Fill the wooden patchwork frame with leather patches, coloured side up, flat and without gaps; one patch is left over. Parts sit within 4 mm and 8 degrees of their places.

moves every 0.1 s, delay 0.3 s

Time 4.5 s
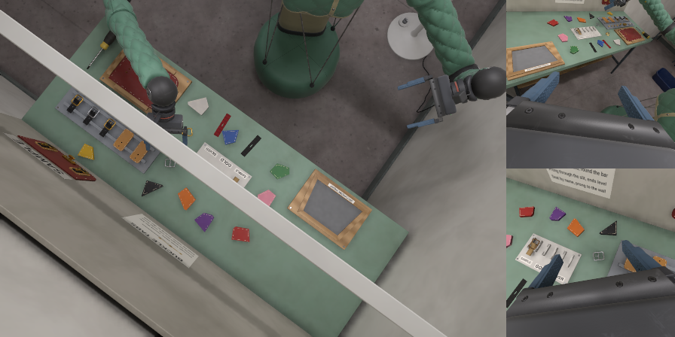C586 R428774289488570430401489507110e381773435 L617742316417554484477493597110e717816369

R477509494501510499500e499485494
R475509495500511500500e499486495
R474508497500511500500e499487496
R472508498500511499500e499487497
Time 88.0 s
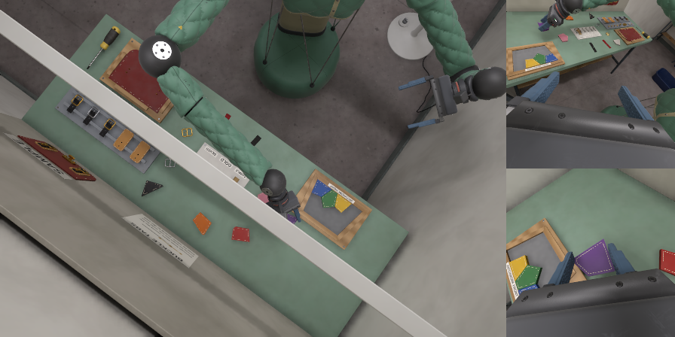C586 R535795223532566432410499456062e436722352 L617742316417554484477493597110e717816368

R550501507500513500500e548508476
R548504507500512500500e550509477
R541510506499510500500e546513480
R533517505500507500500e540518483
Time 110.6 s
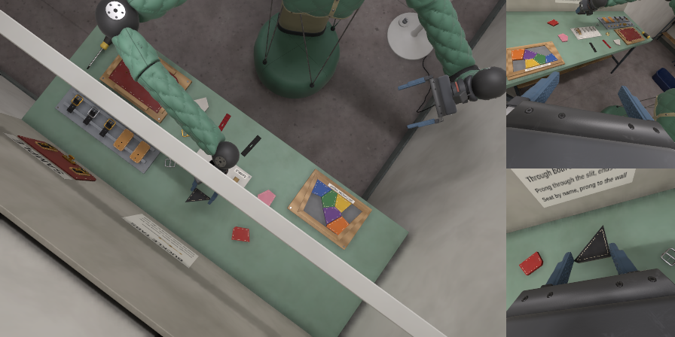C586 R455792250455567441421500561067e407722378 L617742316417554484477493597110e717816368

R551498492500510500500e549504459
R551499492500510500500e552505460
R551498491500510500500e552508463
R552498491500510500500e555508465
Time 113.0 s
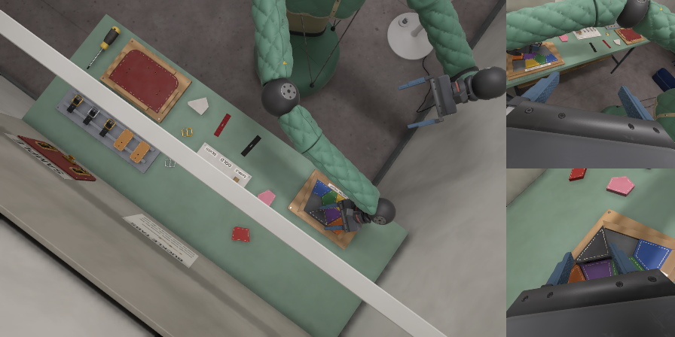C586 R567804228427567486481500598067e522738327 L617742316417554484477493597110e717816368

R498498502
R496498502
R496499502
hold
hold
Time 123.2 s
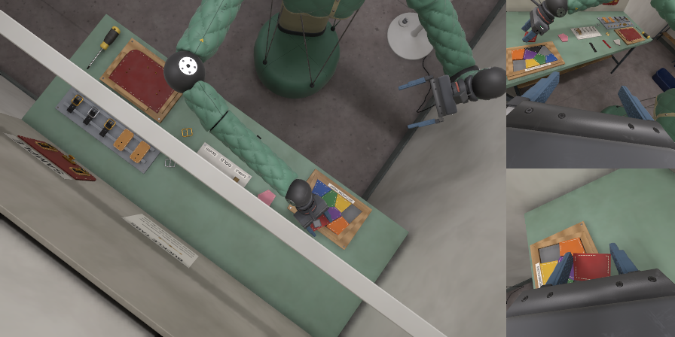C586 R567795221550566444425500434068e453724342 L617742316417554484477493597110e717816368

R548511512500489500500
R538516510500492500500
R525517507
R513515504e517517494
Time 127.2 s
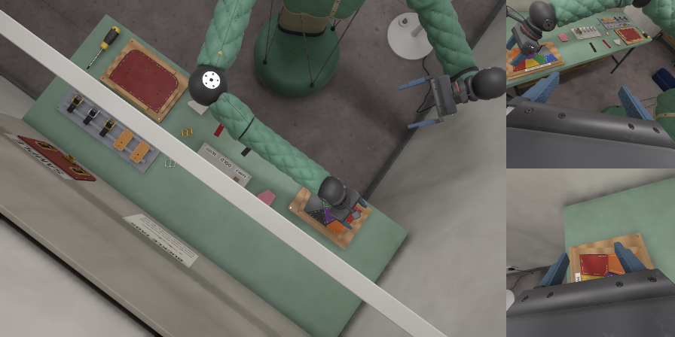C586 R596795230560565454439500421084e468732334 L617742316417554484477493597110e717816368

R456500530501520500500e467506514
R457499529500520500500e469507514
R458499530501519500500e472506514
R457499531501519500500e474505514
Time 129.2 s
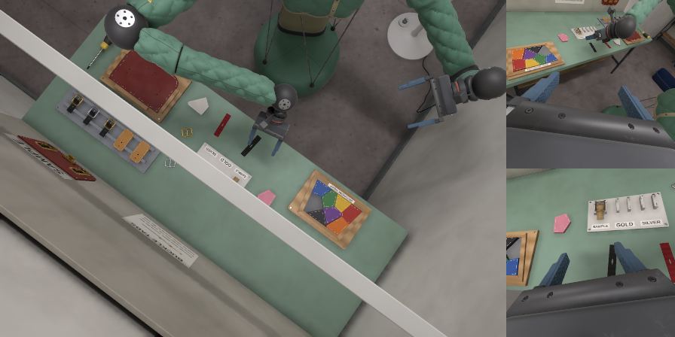C586 R507790294467569436412501547084e413720372 L617742316417554484477493597110e717816368

R455500533502520500500e483506521
R456500532502520500500e482507522
R456500533502520500500e481508524
R456500533501520500500e482509525
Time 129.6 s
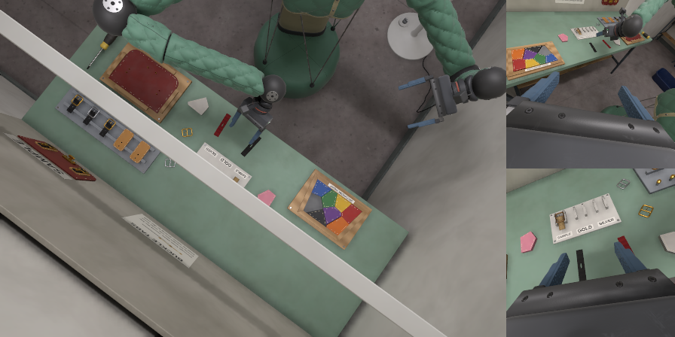C586 R489790307451570448428501570084e405719382 L617742316417554484477493597110e717816368

R457500533501520500500e481509527
R458501533501520499500e483509528
R458508533501519499500
R459517532501518500500
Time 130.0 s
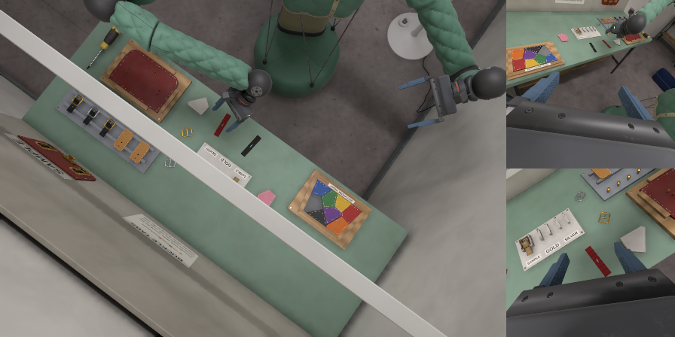C586 R471791320438570465451501587084e397721394 L617742316417554484477493597110e717816368

R467527525501513500500
R478532517500508500500e494516510
R487529511
R494521506
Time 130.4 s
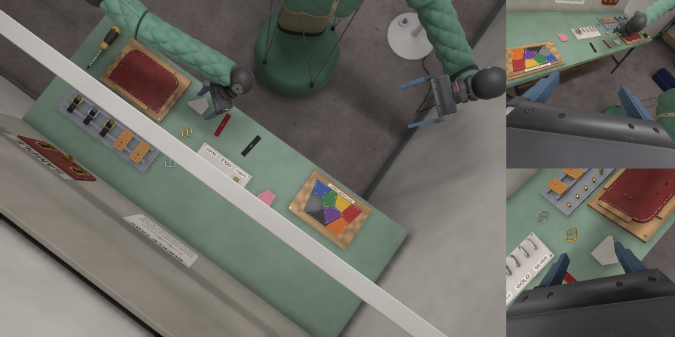C586 R454796334432571482475500597084e388727408 L617742317417554484477493597110e717816368

R498511503
hold
hold
hold
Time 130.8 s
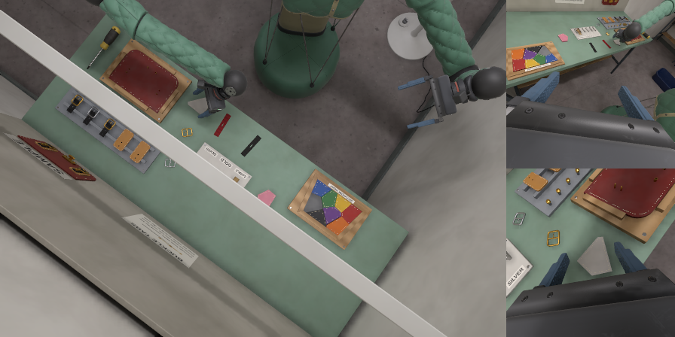C586 R449807338431571486480500598084e386733412 L617742316417554484477493597110e717816368

hold
hold
R501499500
hold
R501499500
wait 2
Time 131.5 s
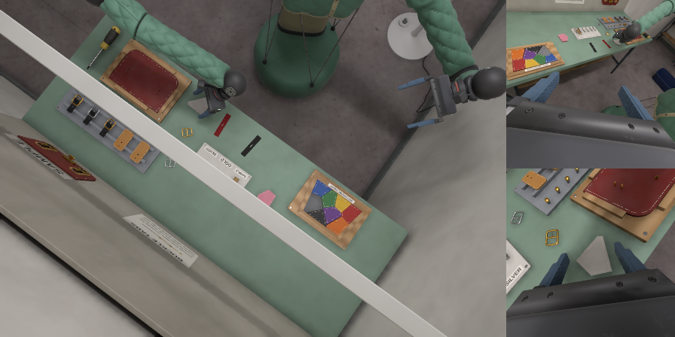C586 R449808337431571486480500598084e386733412 L617742316417554484477493597110e717816368

R498505500500500500497
R496511499500500500495
R496510499
R499505500
hold
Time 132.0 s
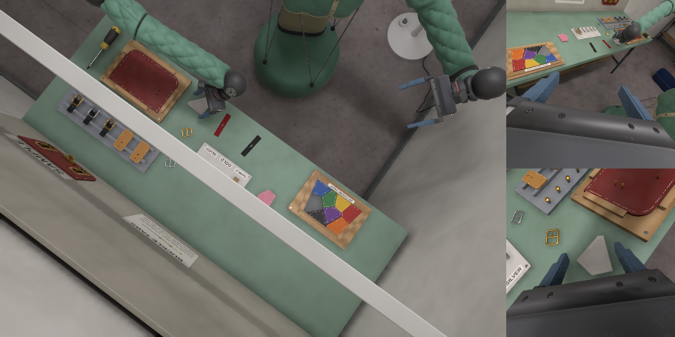C586 R449808337431571486480500598084e386733412 L617742316417554484477493597110e717816368

hold
R500498501500500500495
hold
R500498501500500500495
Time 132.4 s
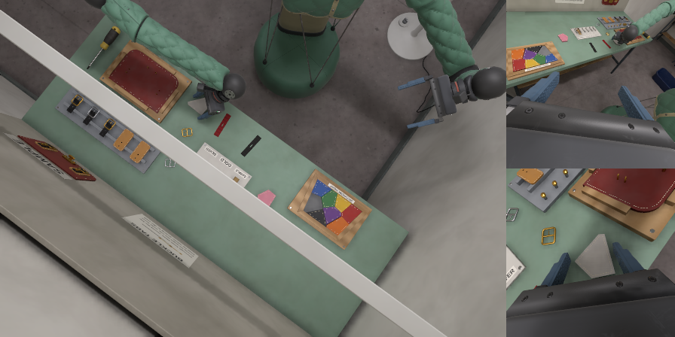C586 R448812337431571486480500598079e386735412 L617742316417554484477493597110e717816368

hold
R500499501500500500490
hold
hold
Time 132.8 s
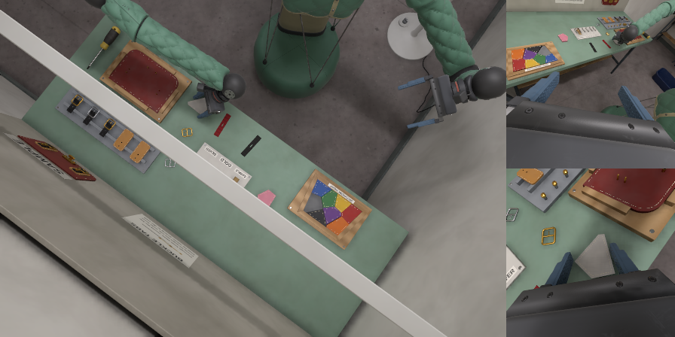C586 R448812337431571486480500598069e386735412 L617742316417554484477493597110e717816368

hold
R500499501500500500493
R500499501500500500504
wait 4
R500490501
R501480501e500491500
R504469498500499500500e502486498
R509463494500498500500e506485492
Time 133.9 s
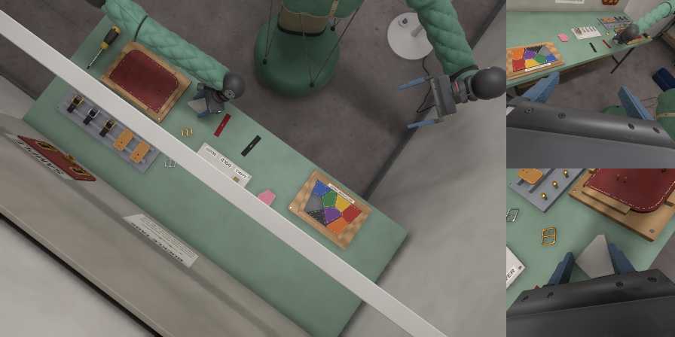C586 R448812337431571486480500598063e386735412 L617742316417554484477493597110e717816368

R520464484500496500500e510484480
R530470474500493501500e518482465
R538482467500491501500e523486455
R541492465500491500500e527489452
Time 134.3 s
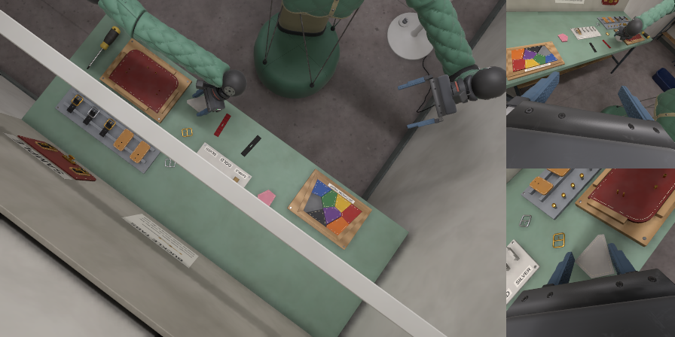C586 R449801335432571485478500598063e386730412 L617742317417554484477493597110e717816368

R542498465500490500500e528493453
R542499465499490500500e531494454
R542499465499490500500e531494457
R541497465499490499500e531494461
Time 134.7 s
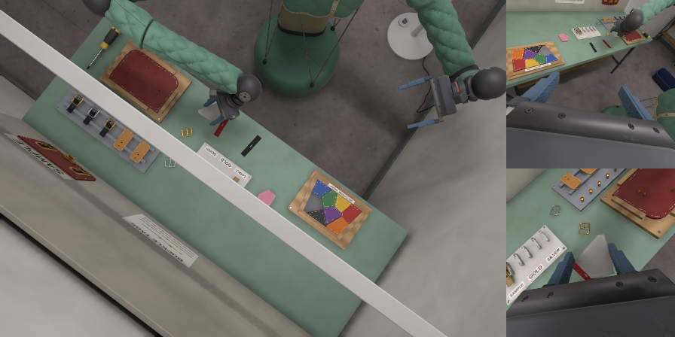C586 R464793322433571478467499595063e394724397 L617742316417554485477493597110e717816368

R541498465500490499500
R542498465500490500500
R542499464500490500500
R541499465499490500500e534499467
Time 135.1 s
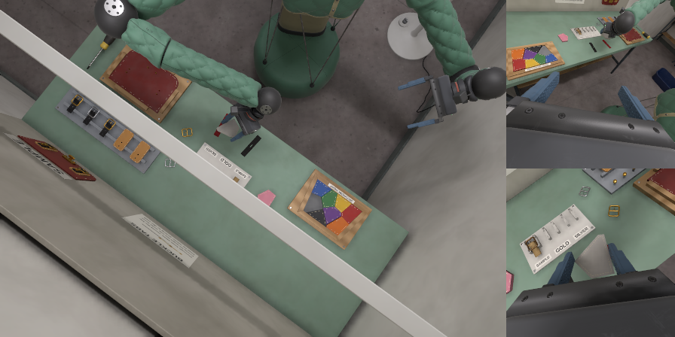C586 R481793307437571468454500589063e407720379 L617742316417554484477493597110e717816368

R542499465499490499500e534499469
R541498466499490499500e535499471
R540498465500490500500
R541498464500490500500
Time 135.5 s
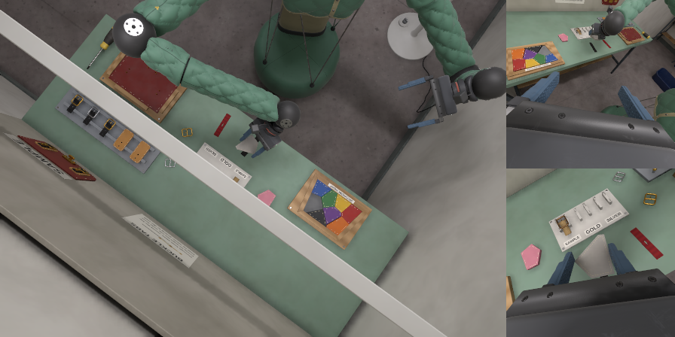C586 R499793291442571460442499582063e421719365 L617742316417554484477493597110e717816368

R541499465499490500500
R540499465499490500500e534505477
R541499465500490499500e538503477
R541498465500490499500
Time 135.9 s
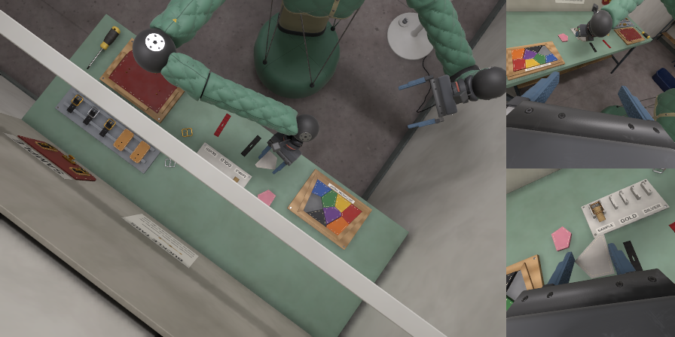C586 R517793276449571452431499573063e435719353 L617742316417554484477493597110e717816368

R542498465499490500500
R541498465499490500500
R540502465499490500500
R538507467500491499500e537513483
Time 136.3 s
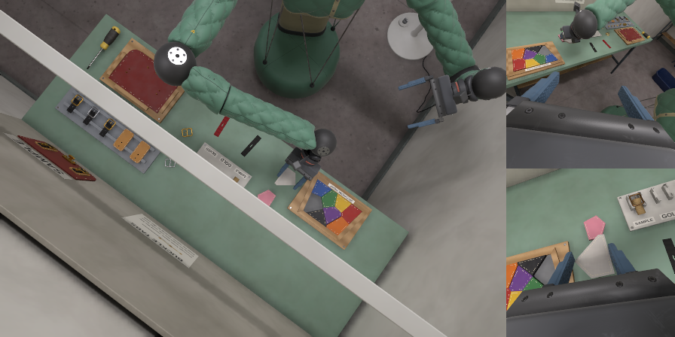C586 R535793260456572446422499562063e449719344 L617742316417554484477493597110e717816368

R531514473500493499500e534515485
R524519479499495500500
R515522487499497500500
R507517494
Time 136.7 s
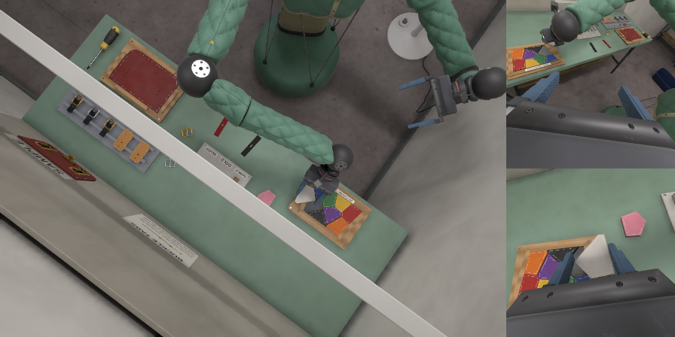C586 R552795245464571440414499551063e464722337 L617742316417554484477493597110e717816368

R501509498
hold
hold
hold
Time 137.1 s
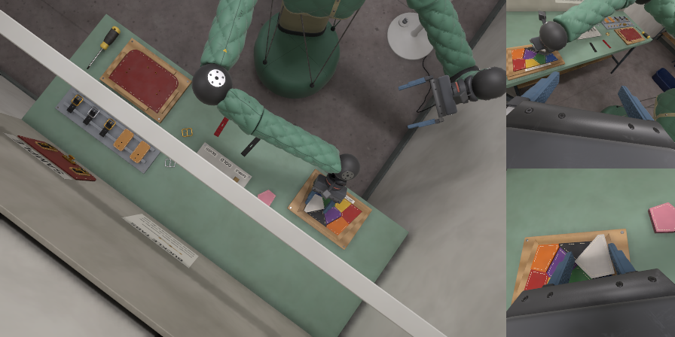C586 R560803238467571438412500547063e472728334 L617742316417554484477493597110e717816368

hold
hold
R498498502
hold
hold
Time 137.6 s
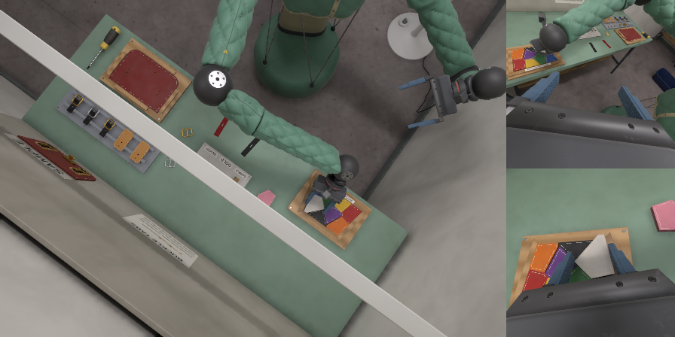C586 R560804238467571438412500547063e472729333 L617742316417554484477493597110e717816368

hold
R499502501
R499505501
R499506501
R499505501
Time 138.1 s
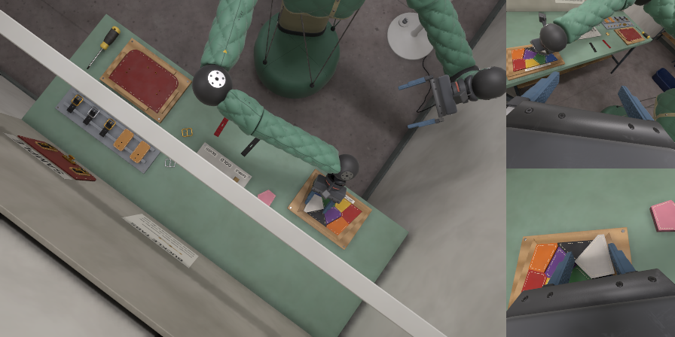C586 R560804239467571438412500547063e472728333 L617742316417554484477493597110e717816368

R499504502
R500502502
R501500501
R502499501
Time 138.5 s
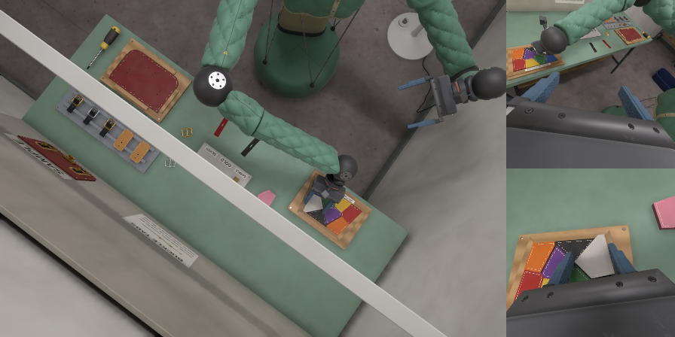C586 R560807238467571438412500547063e472730333 L617742316417554484477493597110e717816368

R502499501
hold
hold
R499499502
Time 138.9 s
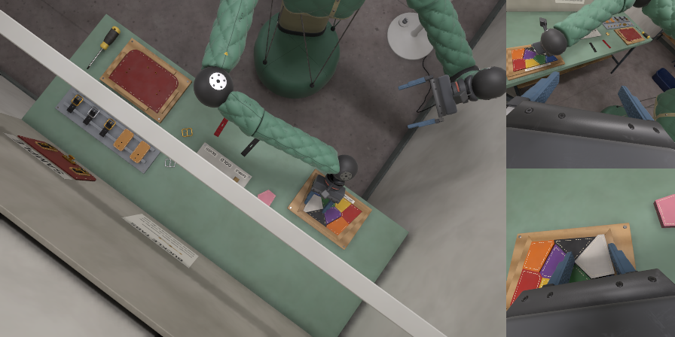C586 R560808239467571438412500547063e473731333 L617742316417554484477493597110e717816368

hold
R499499501500499500510
R500498501500500500506
hold
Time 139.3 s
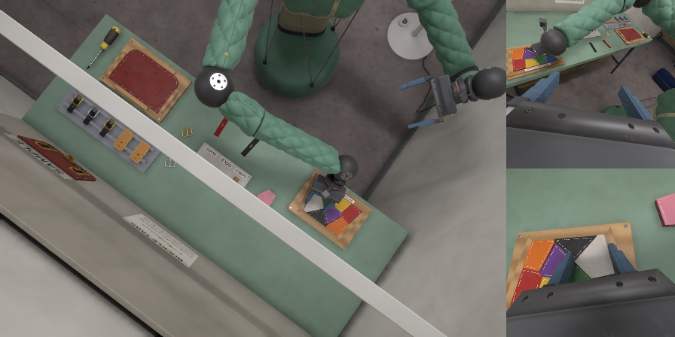C586 R560808239467571438412500547063e473731333 L617742316417554484477493597110e717816368

hold
R499499501
hold
hold
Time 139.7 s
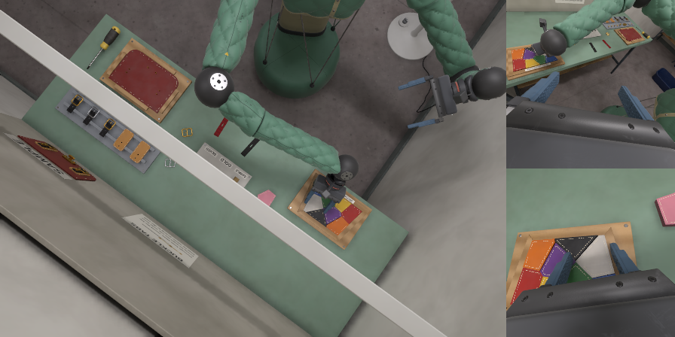C586 R561808239467571438412500547069e473731333 L617742316417554484477493597110e717816368

R499498501
hold
R499497501500499500540
R499489502
R500480504
R501469511500498499500e497485503
R501464520500495500500
R502464532500491500500
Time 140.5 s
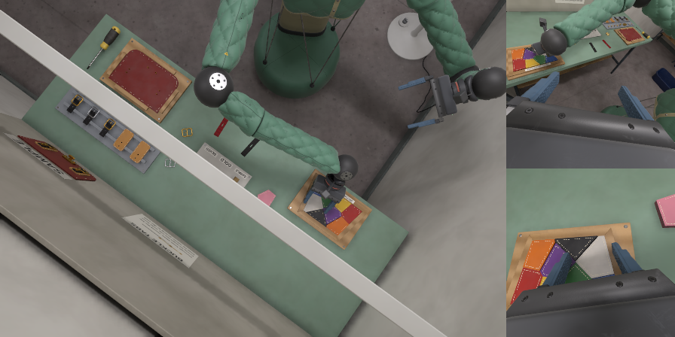C586 R560807239467571438411500546086e472730333 L617742316417554484477493597110e717816368

R505469542500489500500
R506473547500487500500e477484512
R507477549500487500500e478485512
R506480547500487500500e481488511
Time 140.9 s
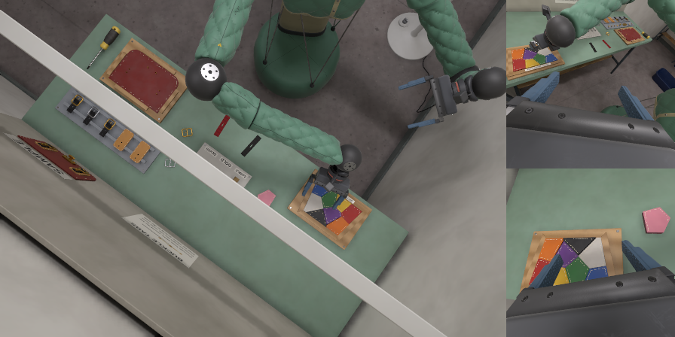C586 R562794247472571435408500539109e467721336 L617742316417554484477493597110e717816368

R505484540500489500500e484492509
R504487530501492500500e489495506
R502491522501495500500e492498504
R501495512500497500500
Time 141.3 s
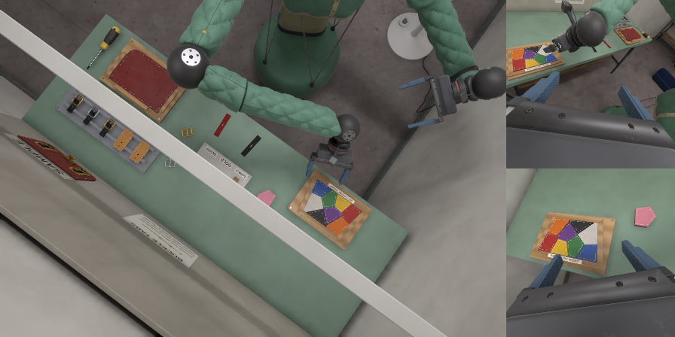C586 R565784266485571431402500522109e456714342 L617742316417554484477493597110e717816368

hold
hold
R499498501
hold
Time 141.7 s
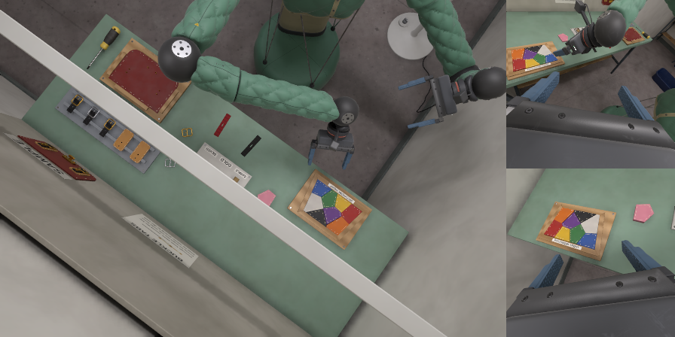C586 R566780276491571430401500513109e452711345 L617742316417554484477493597110e717816368

hold
hold
hold
hold
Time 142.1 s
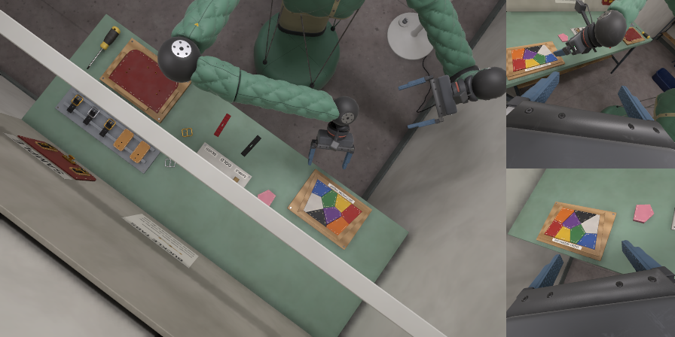C586 R566780276491571430401500513109e452711345 L617742316417554484477493597110e717816368

hold
hold
hold
hold
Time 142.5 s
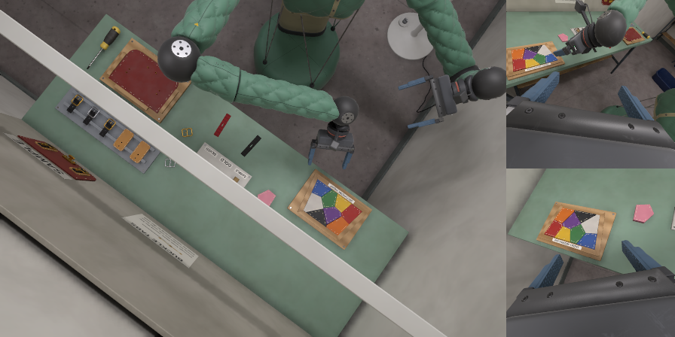C586 R566780276491571430401500513109e452711345 L617742316417554484477493597110e717816368

done
